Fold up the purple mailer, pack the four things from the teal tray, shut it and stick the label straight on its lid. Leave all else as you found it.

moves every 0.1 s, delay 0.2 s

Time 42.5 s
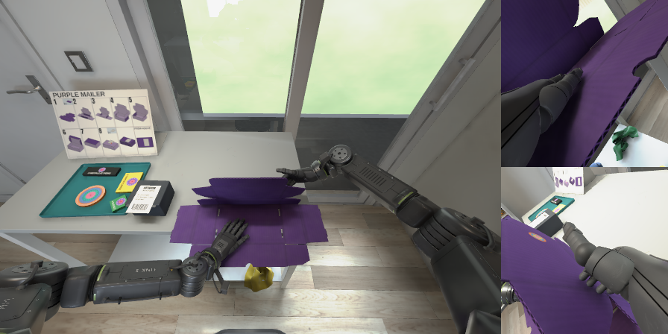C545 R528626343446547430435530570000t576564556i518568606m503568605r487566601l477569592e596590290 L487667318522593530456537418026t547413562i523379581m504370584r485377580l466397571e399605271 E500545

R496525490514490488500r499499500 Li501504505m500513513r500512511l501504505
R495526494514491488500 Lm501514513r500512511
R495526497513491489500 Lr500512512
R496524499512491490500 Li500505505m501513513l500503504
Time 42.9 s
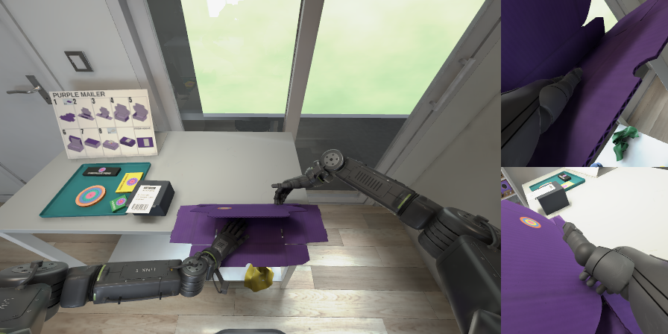C545 R527635338464565433430529565000t576564556i518568605m503568605r487565601l477569592e597589290 L487667318522593530456537418025t547413562i523379582m504370585r485378581l467398572e399605271 E500545

R496521501511492490500 Li500504504m500514513
R497520501509493490500m498503502 Li500505504
R500516502m496506503 Li500504503m500512512r501512511l500503503
R502514502501498496500i499500500m496511503 Li500504503m500513512
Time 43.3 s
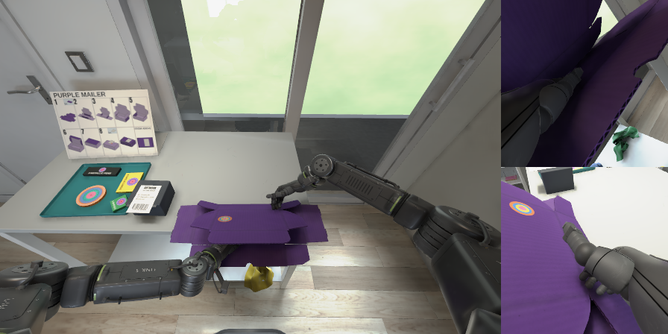C545 R526641339479578442426527562000t576564556i518568605m506561602r487564600l476569592e596590292 L487667319522593530456537418025t547413562i523380583m504371585r485378582l467398573e399605272 E500545

Rm495512502 Li500503502l500502502
Ri498500500m495512502 Li500503501m500512511
Rm496512502 Li500502500r500511510l500501501
Ri497500500m500508502 Li500502500l500501500
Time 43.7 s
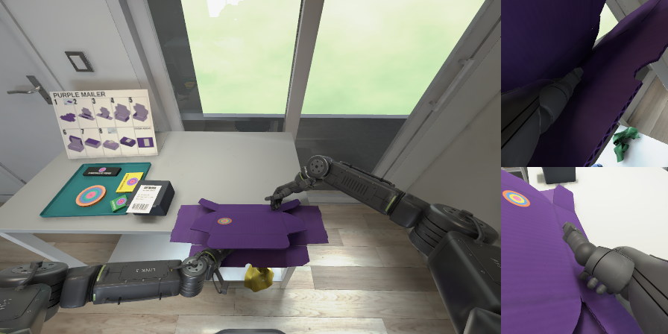C545 R526644340484581444426527561000t576564556i518568605m502566603r486565601l476569592e594590293 L487667319523593531456538419024t547413562i523381583m504372586r486379583l467399574e399605272 E500545

Rm504504502 Li500501500m500513511l500501500
Ri497499500m505499502 Li500500499l500501500
Ri499498500m504494502 Li500499498l500501500
Rm504494502 Li499501502l500501499
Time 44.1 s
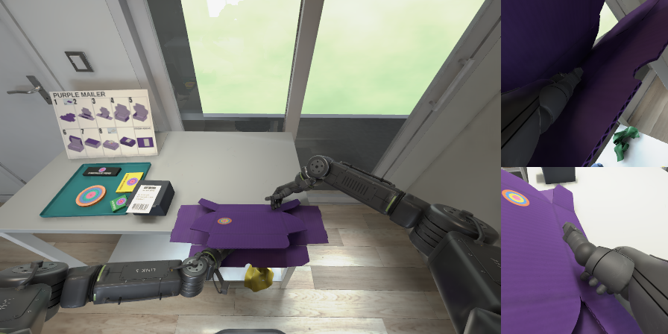C545 R526644340484582444426527561000t576564556i517568605m502570603r486565601l476569592e594590292 L487667319522593531456537418024t547413562i523381581m504371585r485378582l467398573e399605272 E500545

R499504495i502498500m503494502 Li499500501m499514512l500501499
Ri504499501m502494502 Li500500501l500501499
Ri504501501m500497502 Li500498499m498514513r499511510l500500498
Ri501502500m497501502 Ll499500497
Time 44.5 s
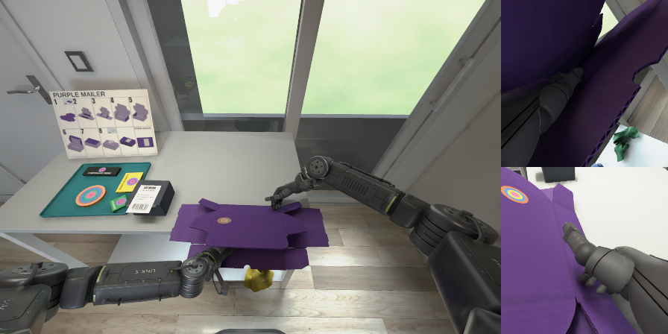C545 R526644340484582444426528561000t576564556i517566605m506564604r486565601l476569592e594590292 L487667318522593531456538419024t547413562i522380581m505372585r486378582l467398573e399605271 E500545

Ri499501499m496506502 Li500500501r498511510l499499496
Rm495510502 Lm497514513l499501499
Rm495512502 Lm497514513l499497495
Ri499501500m495512501 Li500500499l500498499
